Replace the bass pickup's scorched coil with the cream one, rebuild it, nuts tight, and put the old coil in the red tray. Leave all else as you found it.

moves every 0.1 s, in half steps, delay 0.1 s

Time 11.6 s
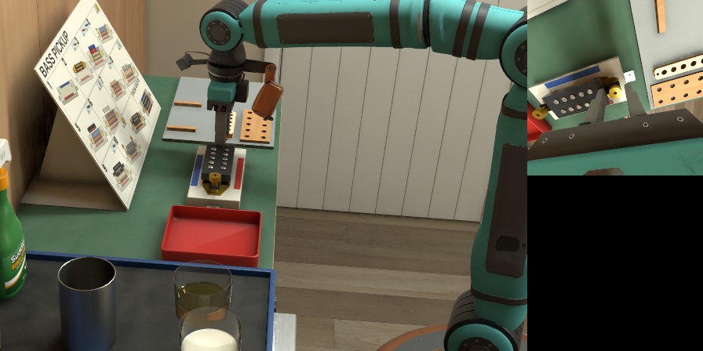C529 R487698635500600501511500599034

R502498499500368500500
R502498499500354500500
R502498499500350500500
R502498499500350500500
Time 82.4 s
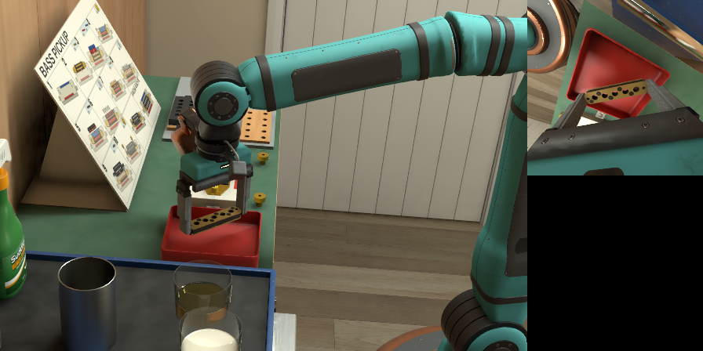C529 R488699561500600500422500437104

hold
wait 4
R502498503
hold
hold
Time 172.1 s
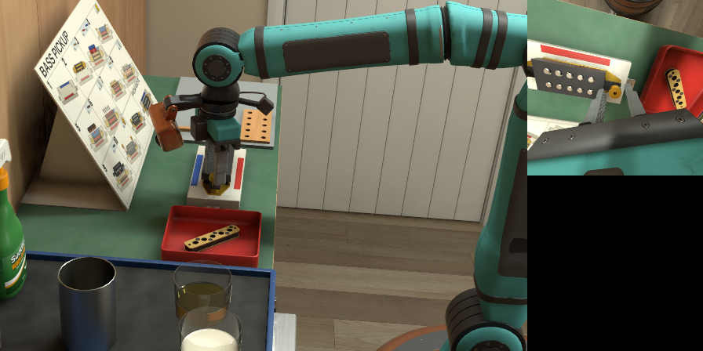C529 R486698596500600501558500418034

R503498500500348500500
R503498500500348500500
R502498499500348500500
R502498499500350500500
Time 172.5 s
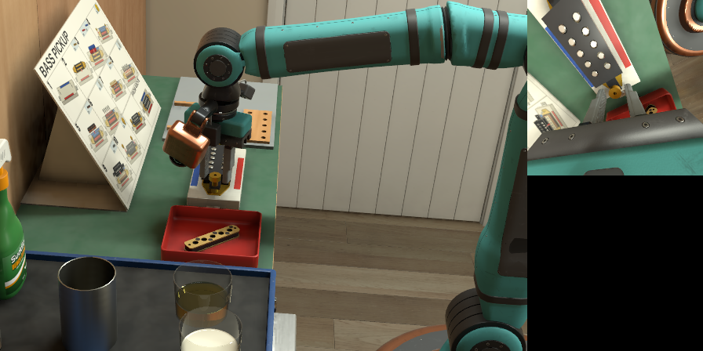C529 R486698596500600500597500478034

R502498499500350500500
R501498502500350500500
R501496502500348500500
R501496502500356500500
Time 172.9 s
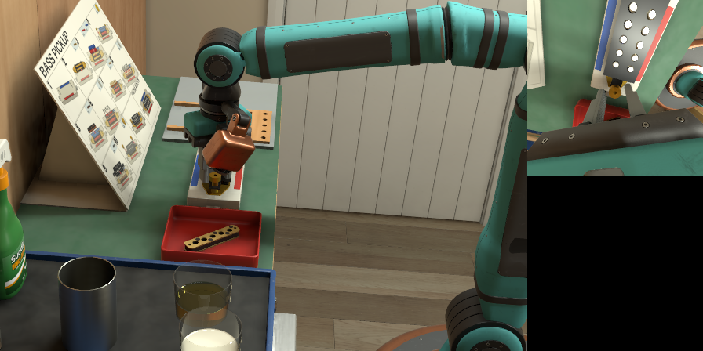C529 R486698596499600500582501557034

R502498499502396499500
R502498499502440499500
hold
hold
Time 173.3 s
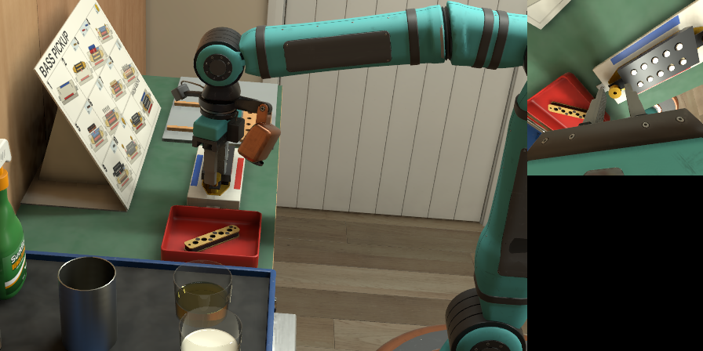C529 R486698596500600500532500595034

hold
hold
R503498500500546500475
R503498500500594500500
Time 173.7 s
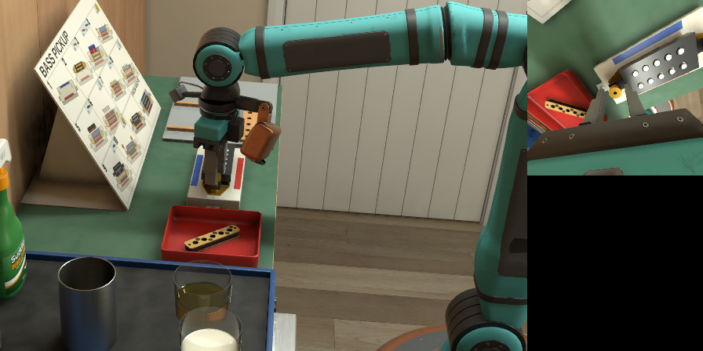C529 R486698596500600500529500596034

R503498500500632500500
R503498500500646500500
R503498500500650500500
R503498500500652500500
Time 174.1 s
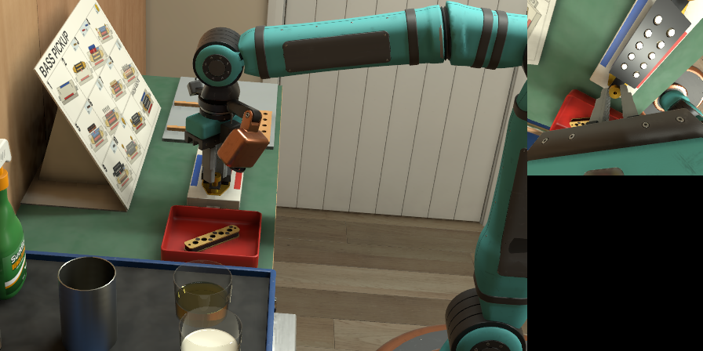C529 R486698596500600500583500556020

R503498500500652500500
R503498500500652500500
R503498500500652500500
R503498500500652500500
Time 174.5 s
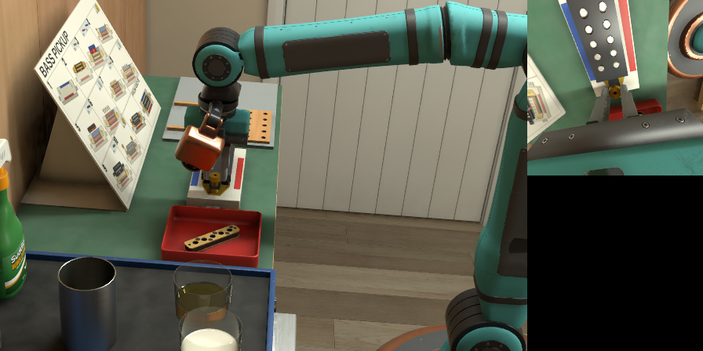C529 R486698596500600500597500476020

R503498500500652500500
R503498500500652500500
R503498500500652500500
R503498500500652500500
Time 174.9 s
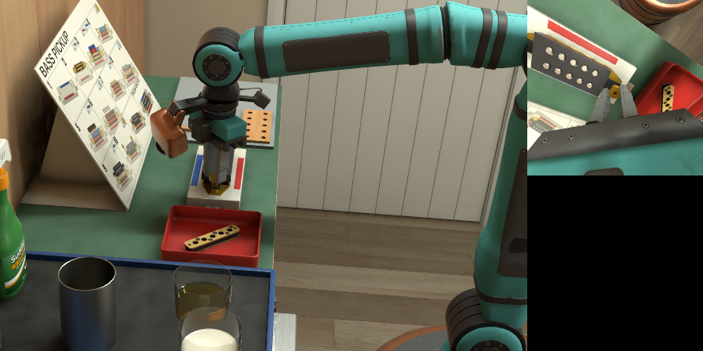C529 R486698596500600500556500417020

R503498500502650499500
R503498500502648499500
R503498500502628499500
R503498500502606499500
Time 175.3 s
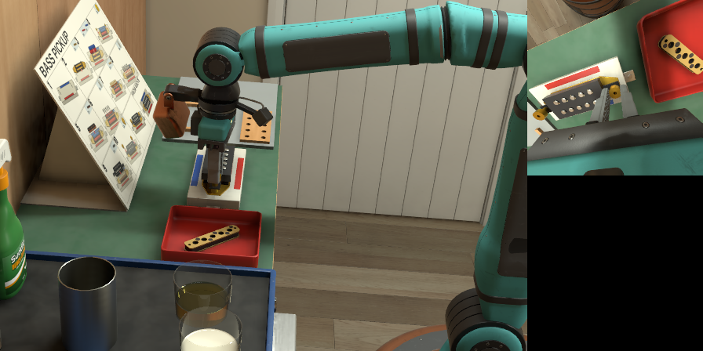C529 R486698596500600500467500405020

R503498500502586499500
R503498500502578499500
R503498500502576499500
R503498500502576499500
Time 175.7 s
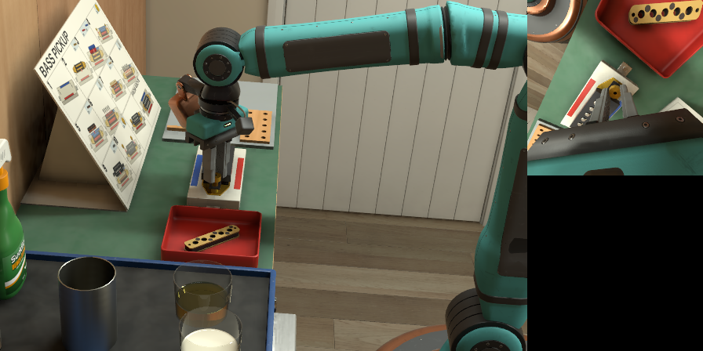C529 R486698596500600500430500429020

R503498500500576500500
R503498500500574500500
R503498500500574500500
R503498500500572500500
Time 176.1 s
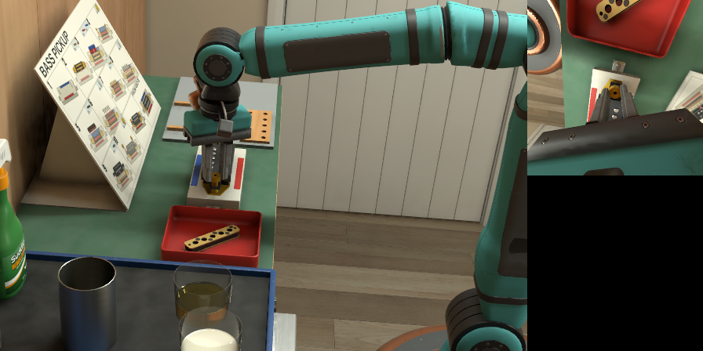C529 R486698596500600500407500463020

R503498500500560500500
R503498500500546500500
R503498500499534498500
R503498500499530498500
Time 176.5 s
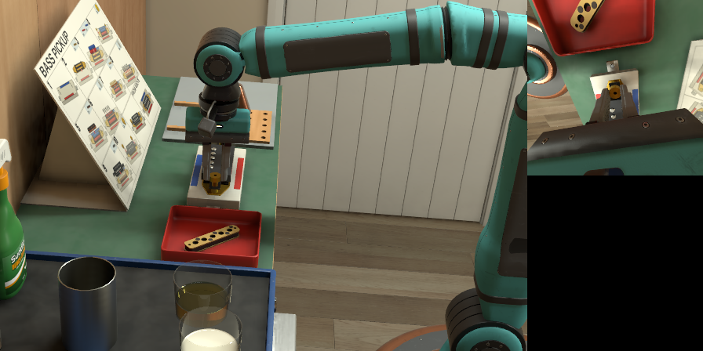C529 R486698596500600500400500497020

R503498500500492500500
hold
hold
hold
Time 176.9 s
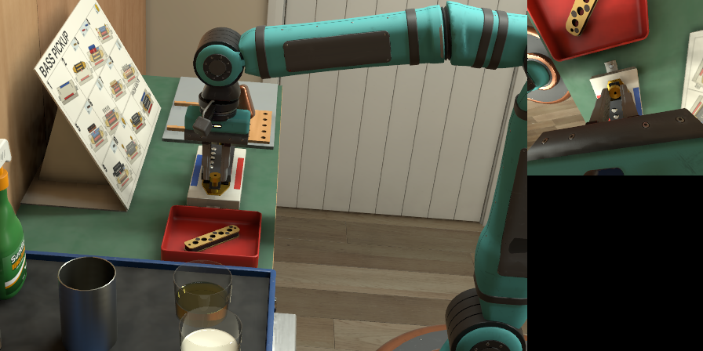C529 R486698596500600500400500501020

hold
R502498499500496500518
hold
hold
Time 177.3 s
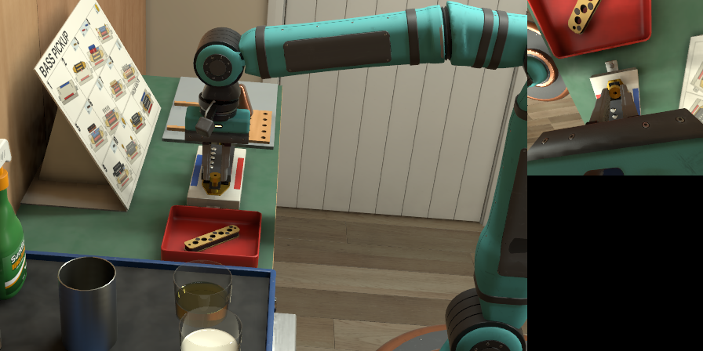C529 R486698596500600500400500498024

hold
R503494500
R503490500
R503476500
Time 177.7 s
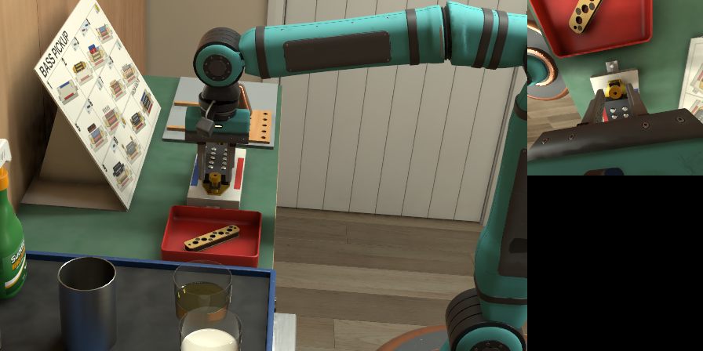C529 R486698596500600500400500497038

R503460500
R507444502500500500540
R519434505500500500540
R543424513500500500540
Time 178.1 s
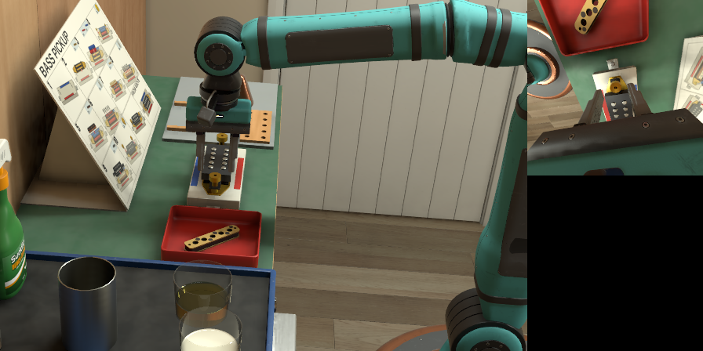C529 R487692596500600500400500497055

R570418522500500500540
R593410529500500500526
R610404534
R614404533
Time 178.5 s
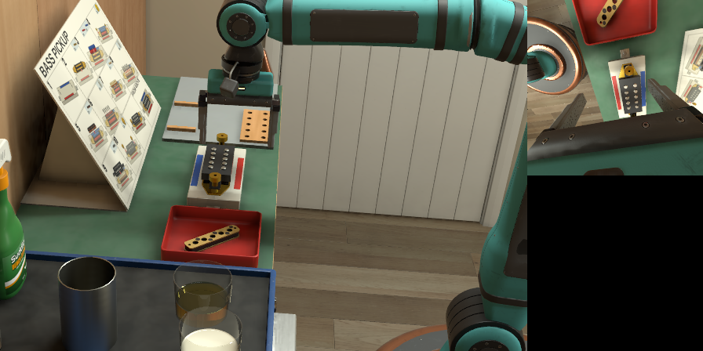C529 R499677600499600500400499497110

R608410532
R589428527
R563450519
R536470510
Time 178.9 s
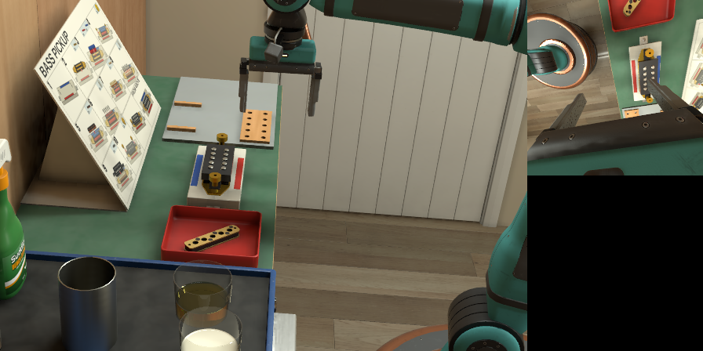C529 R513665604499600499400499497110

hold
R508492501
hold
hold
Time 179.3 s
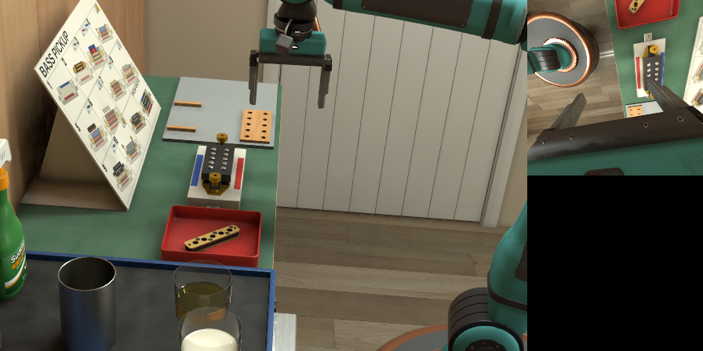C529 R516663605500600500400500497110

hold
hold
hold
hold
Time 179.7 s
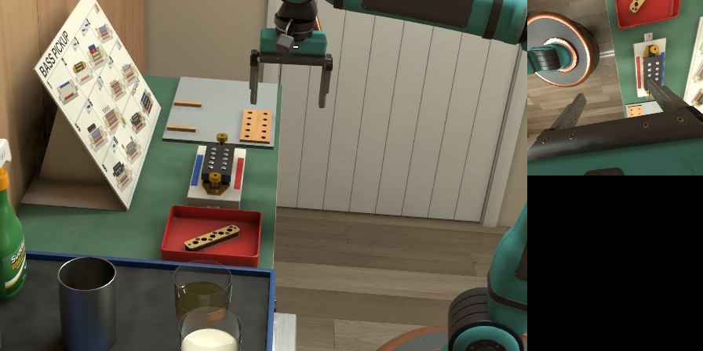C529 R516663605500600500400500497110

hold
hold
hold
hold
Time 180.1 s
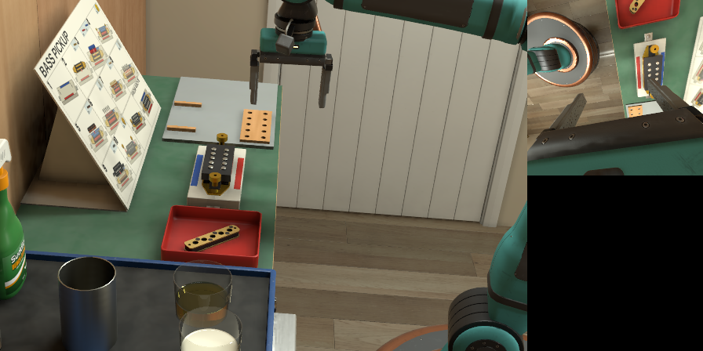C529 R516663605500600500400500497110

done
